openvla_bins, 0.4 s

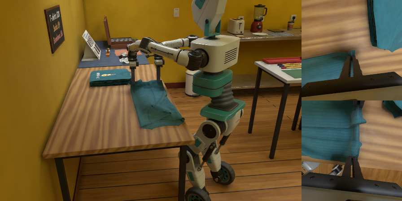R 60 -159 1979, 2 91 41, -10 -40 91, 6. L -133 -143 1957, 2 91 41, -10 -40 91, 9. Base. Camera 734, -2 -91 -41

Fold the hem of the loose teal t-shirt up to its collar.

130 99 97 128 130 129 15 130 99 97 127 130 128 15 128 128 128
